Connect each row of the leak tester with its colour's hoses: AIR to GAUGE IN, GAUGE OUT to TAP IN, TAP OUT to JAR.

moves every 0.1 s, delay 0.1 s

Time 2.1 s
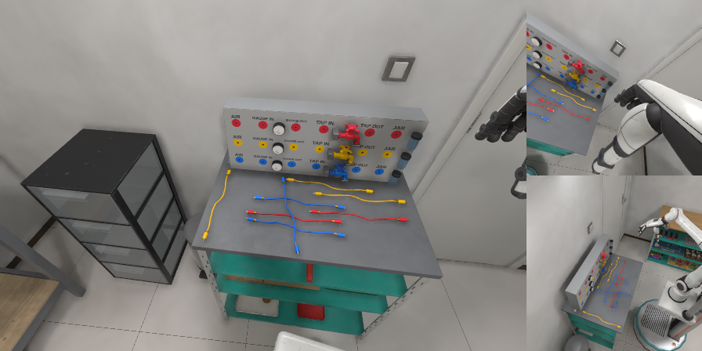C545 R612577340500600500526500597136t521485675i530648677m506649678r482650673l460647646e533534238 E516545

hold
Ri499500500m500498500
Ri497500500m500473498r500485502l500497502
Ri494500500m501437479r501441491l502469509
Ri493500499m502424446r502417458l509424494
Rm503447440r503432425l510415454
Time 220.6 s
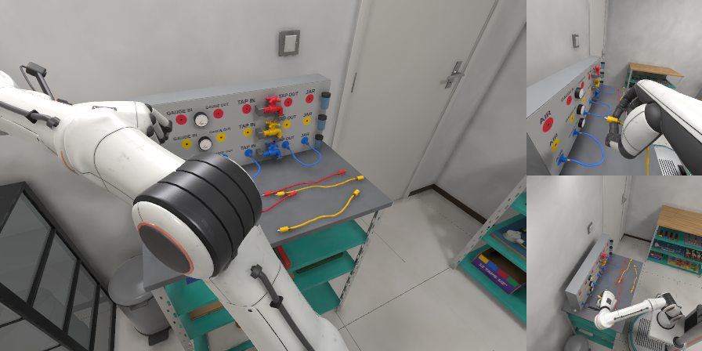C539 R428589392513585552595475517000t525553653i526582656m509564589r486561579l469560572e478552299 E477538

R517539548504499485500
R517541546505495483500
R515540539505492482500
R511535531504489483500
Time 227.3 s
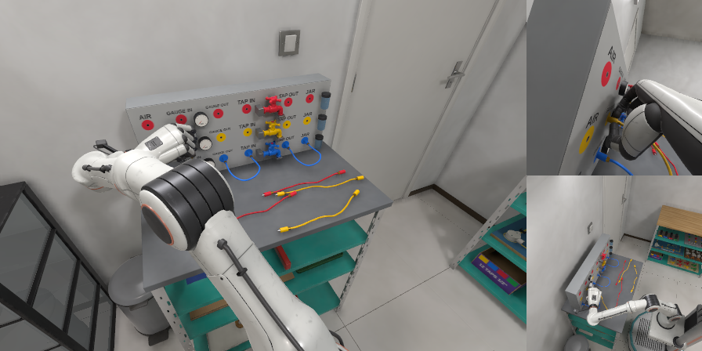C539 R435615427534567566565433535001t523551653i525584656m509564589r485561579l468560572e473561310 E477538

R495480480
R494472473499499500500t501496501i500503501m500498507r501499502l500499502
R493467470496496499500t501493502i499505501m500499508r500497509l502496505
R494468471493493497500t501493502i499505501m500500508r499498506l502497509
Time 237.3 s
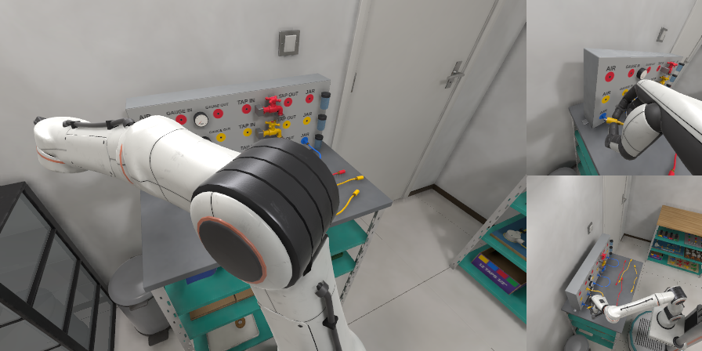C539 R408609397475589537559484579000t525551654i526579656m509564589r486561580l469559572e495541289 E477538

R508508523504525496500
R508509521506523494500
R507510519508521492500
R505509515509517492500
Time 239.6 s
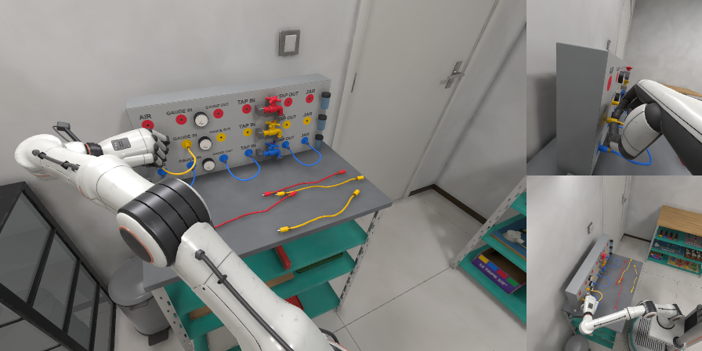C539 R413615416517579559585458532000t524552654i526579656m509564589r486561580l469559572e464569309 E477538

R500499502501502500500
R499500502501502501500
R499500501501502501500
R499500502501502500500
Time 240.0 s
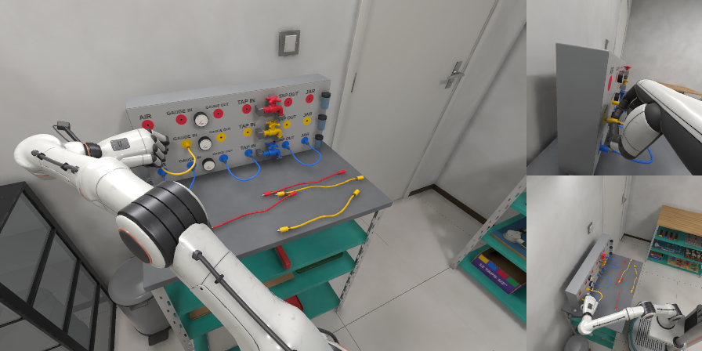C539 R412615417518578559586459529000t524552654i526579656m509564589r486561580l469559572e462571310 E477538

R499500502501502500500
hold
hold
R501499502500500500500
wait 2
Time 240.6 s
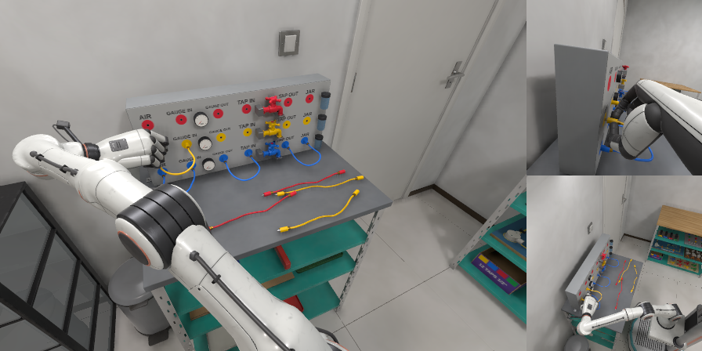C539 R412615417519578560587459527000t524552654i526579656m509564589r486561580l469559572e461573311 E477538

R500499504
R499499505
R498499506500501500500
R497499507501502500500
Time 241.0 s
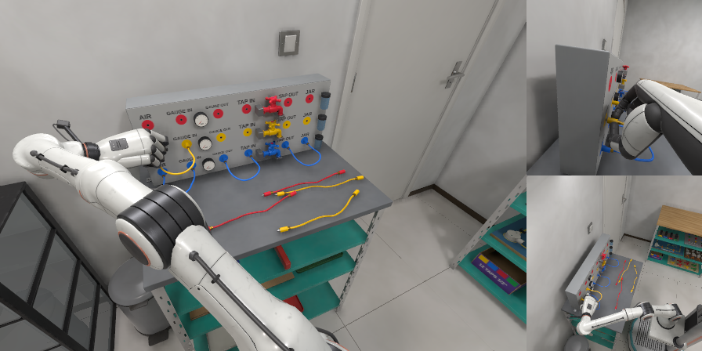C539 R412615418519578560588459526000t523552653i526579656m509564589r486561580l469559572e460575312 E477538

R497501509501503500500t505525486i506475484
R498503509501502500500
R499502509500498499500
R501501508497494498500
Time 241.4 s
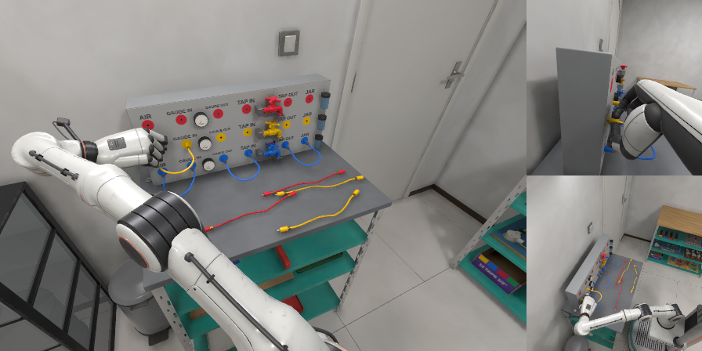C539 R411615419519577561588459523000t520553653i526580656m509564589r486561580l469559572e459578313 E477538

R501501508497495498500
hold
hold
hold
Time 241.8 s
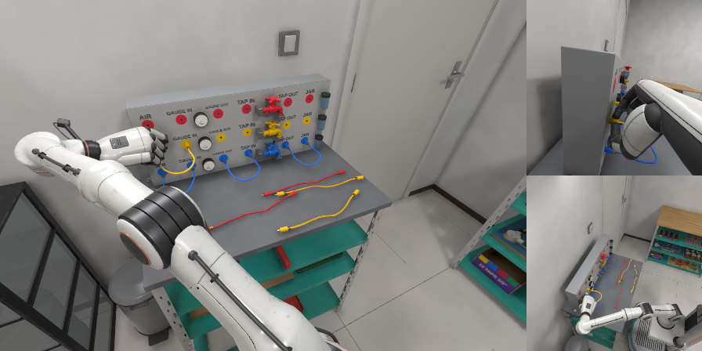C539 R411615420518578560587459528000t520553653i526579656m509564589r486561580l469559572e460575312 E477538

hold
R502500502498498498500t504514494i503485493
R504500500498496498500t500501500i500498500
R503501500498497499500t500499500i500501500
R503501500t500499499
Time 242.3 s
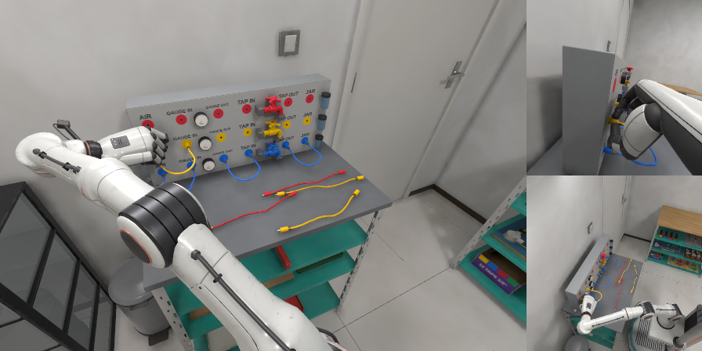C539 R411615419517579560585458532001t520550654i526580656m509564589r486561580l469559572e462572311 E477538

R502501500t500499499i500502499
hold
hold
R502498499
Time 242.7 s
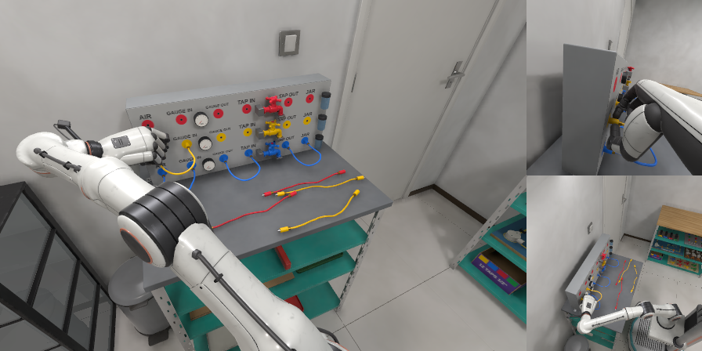C539 R412615419517579559585458532003t520549653i526582656m509564589r486561580l469559572e463572311 E477538

R501493494
R500487489
R500476482
R501468476t502498501i499504501m500498507r500499502l501497504
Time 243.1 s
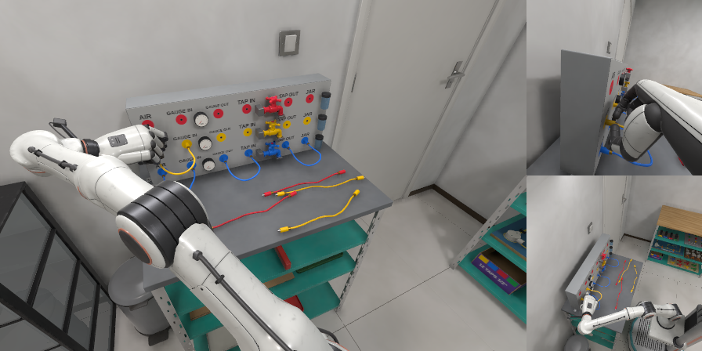C539 R411610415517579559585458532003t520549653i526582656m509564589r486561580l469559572e464569308 E477538

R506463474497497500500t503495501i499507501m500497510r500497509l501496505
R514463478493495500500t503495501m499498512r500497509l501498507
R526473486489491501500m499500509r500499503l500499504
R533487494487488502500m500500503r500499504
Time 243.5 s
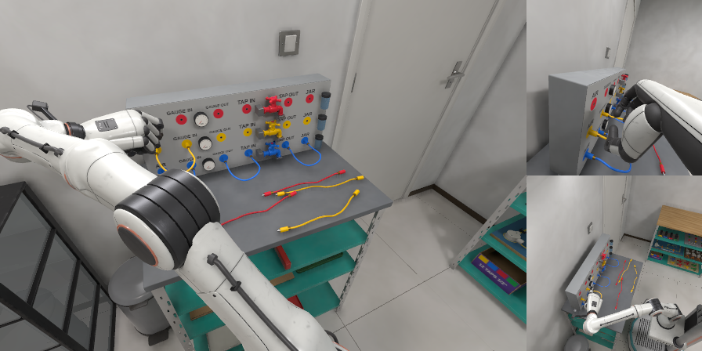C539 R417596406512584553582461543010t523544654i525589657m509561602r486558588l469556580e474556301 E477538

R538493496486487503500m500500503r500500503l501500502
R541495495486486504500r500500503l501500502
R545497494486485504500m500501503r500500503l501500502
R548499494487484504500l500500503
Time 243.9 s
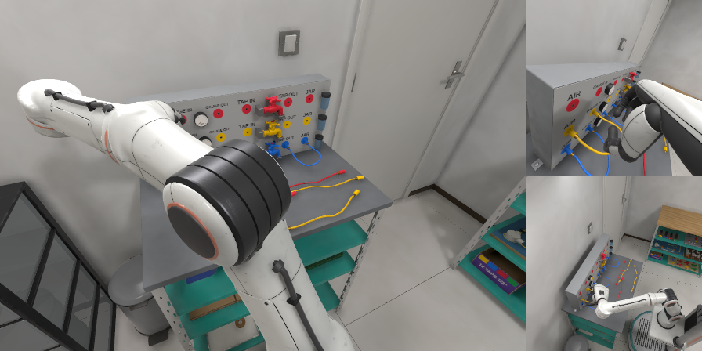C539 R432595403498594535572476566010t524544654i525590657m509561605r486557592l470555582e496542292 E477538

R553503492487482505500
R557506490487480506500
R561509488488479507500
R562513487489479507500
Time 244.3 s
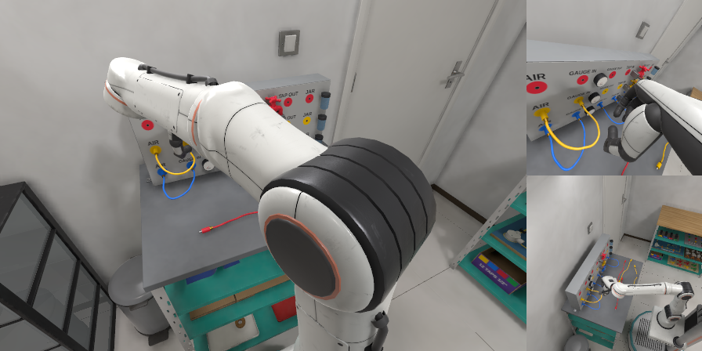C539 R455599398482597514550497587011t524544654i525590657m509562605r486557593l469556584e518535277 E477538

R558516486491481507500
R552517485494483506500
R549518484496484506500
R545519484497486505500
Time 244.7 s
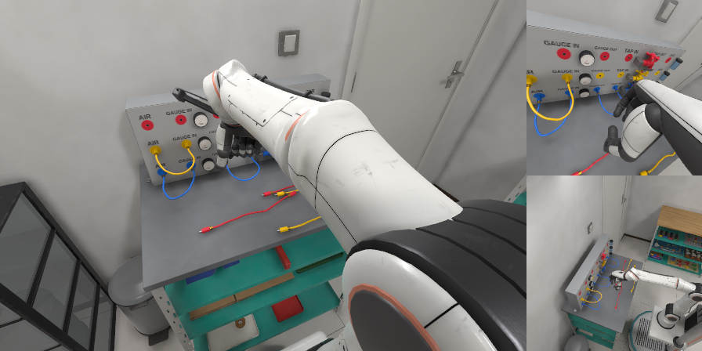C539 R477606391471596497524510597011t524544654i525590657m509562605r486557593l469556584e526536261 E477538

R542520484498487505500
R539521483499487505500
R538522483499488505500
R536523482500489505500
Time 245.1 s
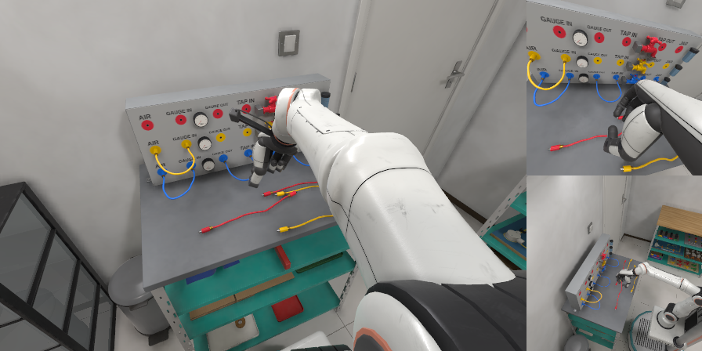C539 R494615384464593490505513599011t524544654i525590657m509562605r486557593l469556584e523537255 E477538

R535525482501488506500
R535526482502488506500
R534527482503489506500
R533528481503490505500
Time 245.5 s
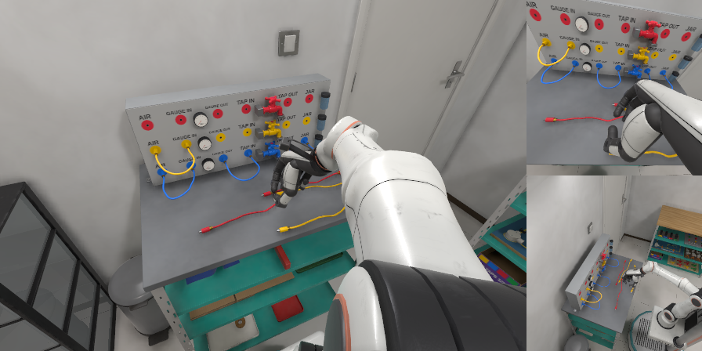C539 R509626376457589487487509599011t524544654i525590657m509562605r486557593l469556584e518536258 E477538

R530527482503490505500
R524524485503492504500
R518521489503494503500
R511517492502496502500
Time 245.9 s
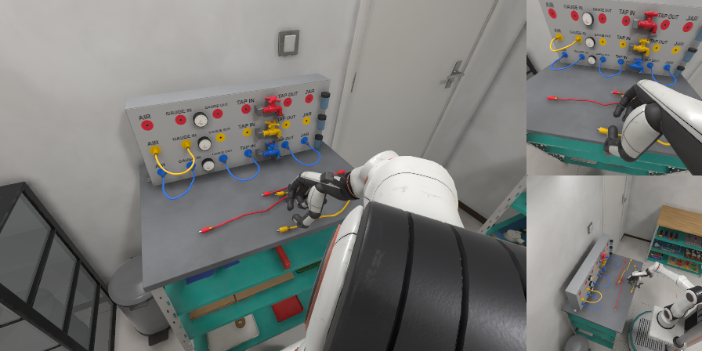C539 R520636370452587487476501597011t524544654i525590657m509562605r486557593l469556584e519535266 E477538

R506513496501498501500
R502507498500499500500
hold
R500500499
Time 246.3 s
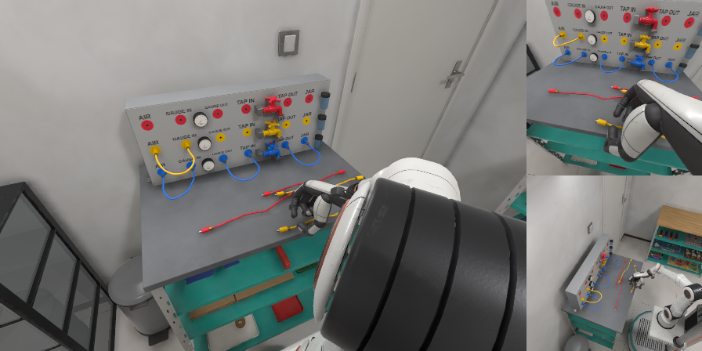C539 R521640369451586487474500597011t524544654i525590657m509562605r486557593l469556584e521535269 E477538

hold
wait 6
R499500500
hold
hold
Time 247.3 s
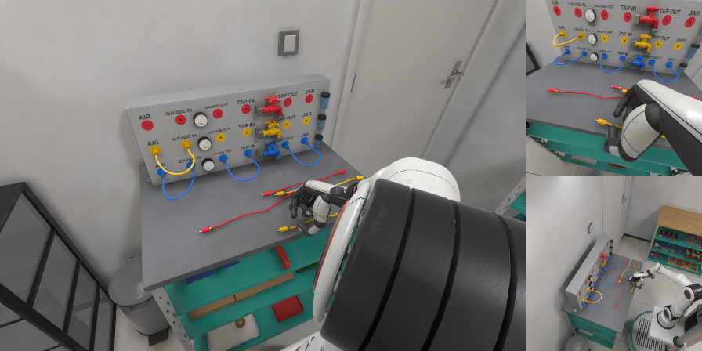C539 R521640369452586487474500597011t524544654i525590657m509562605r486557593l469556584e521535269 E477538

hold
R493503500
R486507501501499500500
R483509501
R485509501501499500500
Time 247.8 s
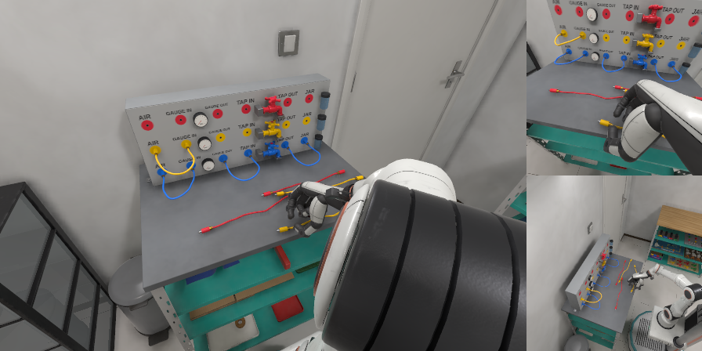C539 R517642369452587487473500596011t524544654i525590657m509562605r486557593l469556584e521535268 E477538

R490510500
R494511500
R497510500
R499508500
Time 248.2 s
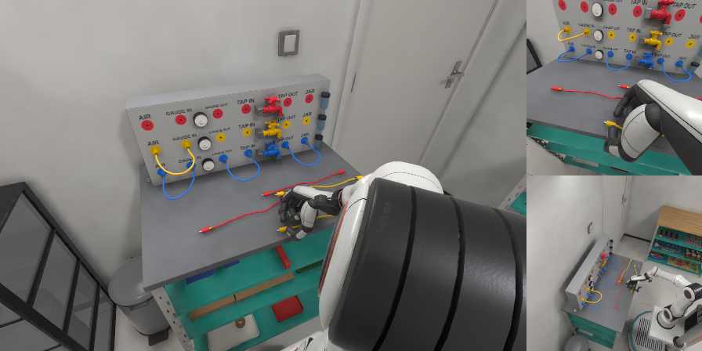C539 R513646369452587487472499596011t524544654i525590657m509562605r486557593l469556584e522535270 E477538

hold
hold
hold
R500501500
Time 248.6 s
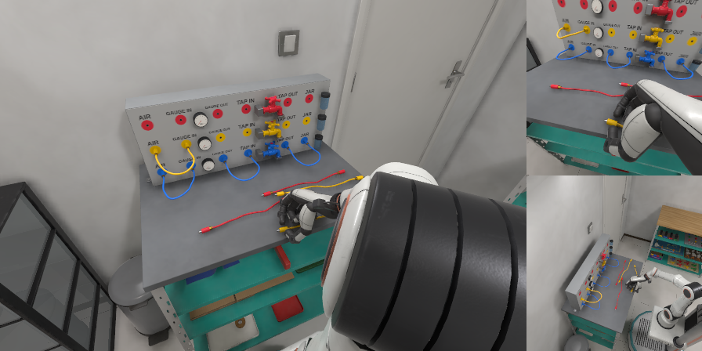C539 R513648369452587487472499596011t524544654i525590657m509562605r486557593l469556584e522535271 E477538

R500502500
R500503499
R500503499t501500501
R500504500t500504501i500495500
hold
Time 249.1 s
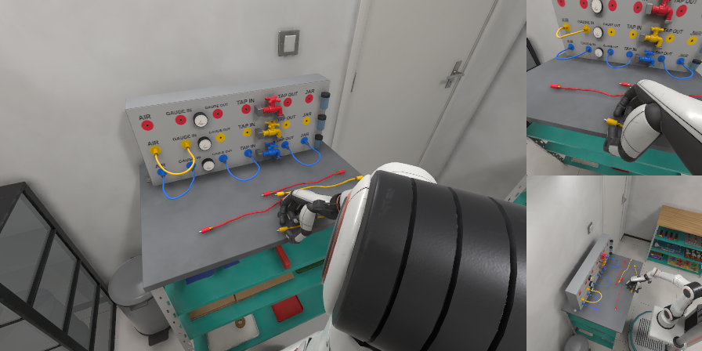C539 R513649369452587487472499596010t525544654i525589656m509562605r486557593l469556584e522535271 E477538

R499503499i500495500
Rt499503500i501495500
hold
Ri500495500
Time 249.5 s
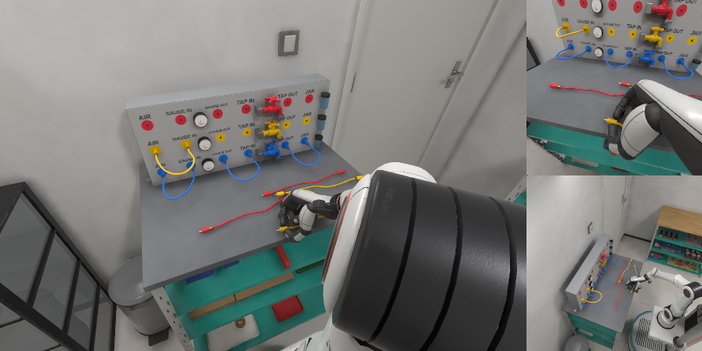C539 R513649369452587487472499596003t525548654i526583656m509562605r486557593l469556584e522535271 E477538

Rt499503501i500496501
R500503500t499498501i499500500
Rt500503499i501497498m500500498r500500499l501500499
Rt500508496i502492495m500499495r500500496l501501496
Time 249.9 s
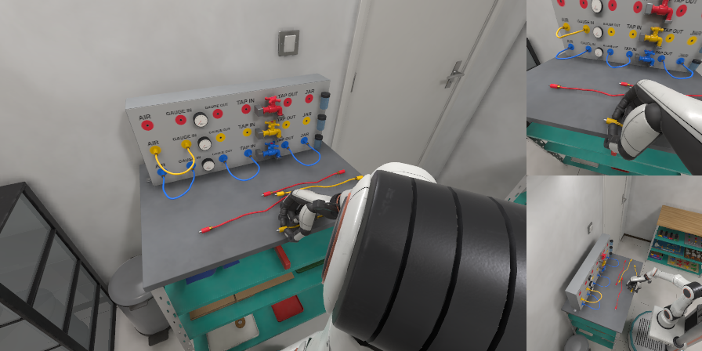C539 R513649369452587487473499596001t526549654i526580656m509562605r486557593l469556584e522535271 E477538

Rt500512495i502489494
Rm500500495r500500496l501501496
Rt500512495i502490495m500500495r500500496l501501497
Rt500512496r500500496l501501497
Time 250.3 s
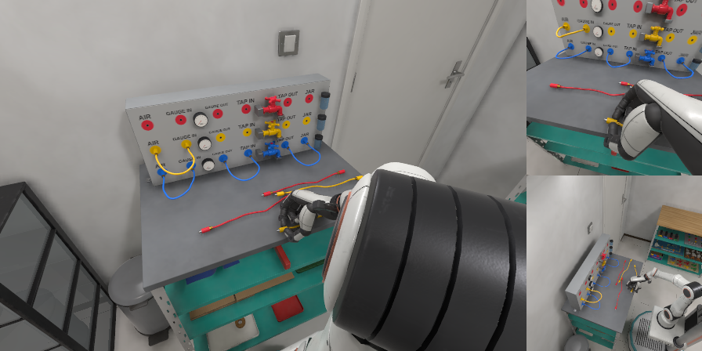C539 R513649369452587487473499596000t526550653i526578655m509562599r486557589l470557579e522535271 E477538

Ri502489495m500500496r500501496l500501497
Rm500500496r500501496l500501497
hold
R499495501499500500500m500501496r499501496l500501497
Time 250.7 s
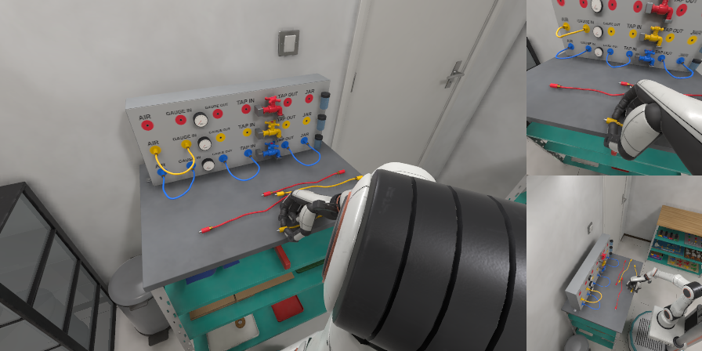C539 R513649369452587487473499596000t526550653i527578655m509562594r486558584l470558575e522535271 E477538

R498481503498501500500
R497462505496504501500
R496449507492506501500t501513494m500502498r500502499
R494441509489509500500
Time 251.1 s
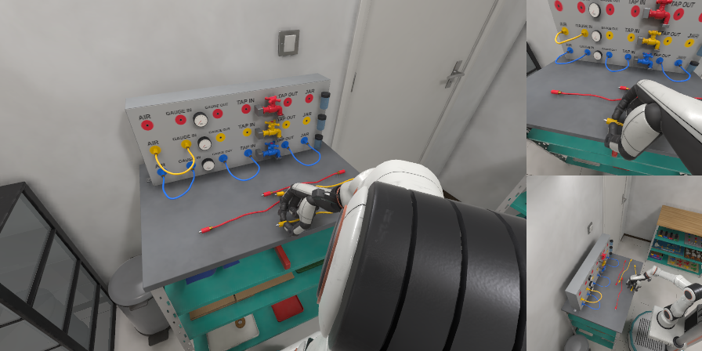C539 R512638370450585485476504597000t525551654i526578656m509563590r486558580l469559573e519535264 E477538

R492441509487511499500
R491441508487514498500r499502499
R491443508488516495500
R490446508491517493500
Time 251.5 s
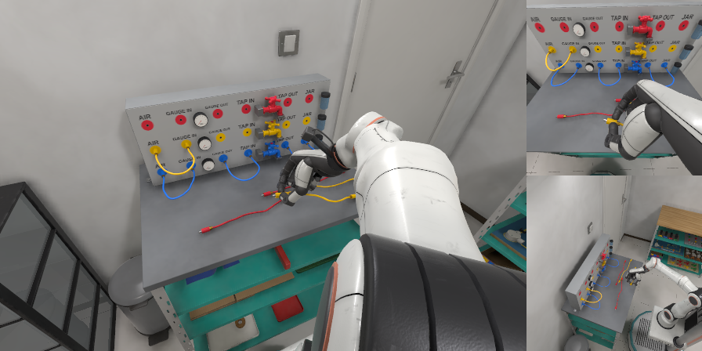C539 R509612374449583478495522597000t525551654i526578656m509564589r486561580l469559573e518536257 E477538

R488449510493518492500
R487452512495519491500
R486457513497520491500
R484463513500522491500
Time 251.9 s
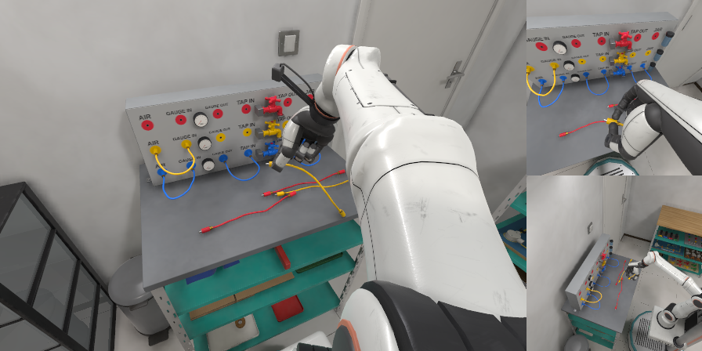C539 R504591379455588484526530592000t525551654i526578656m509564589r485561580l469559573e522537254 E477538

R483471512502523492500
R482477512504523492500
R483486511505523493500
R483494509507524494500
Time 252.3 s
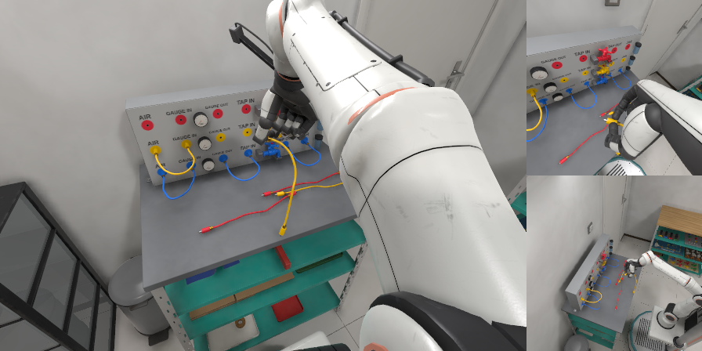C539 R497579385464593502559521578000t525551654i526578656m509564589r485561580l469559573e526536256 E477538

R483501507508524494500
R483503506509523494500
R483503507510523493500
R482501508511522493500
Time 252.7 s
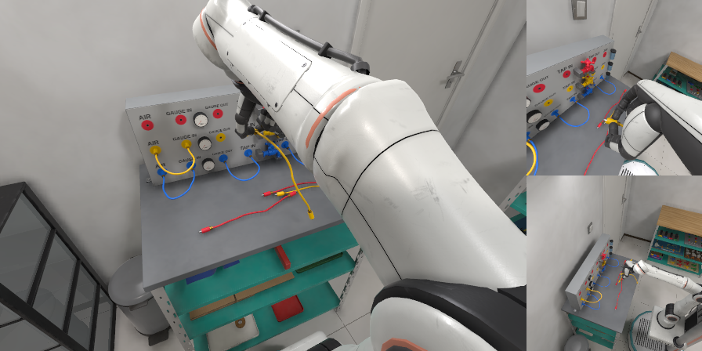C539 R490579389477594525584506554000t525551654i526578656m509564589r485561580l469559573e528536262 E477538

R481499510510522493500
R482503518509521491500
R483511530509520489500
R489521541508516488500
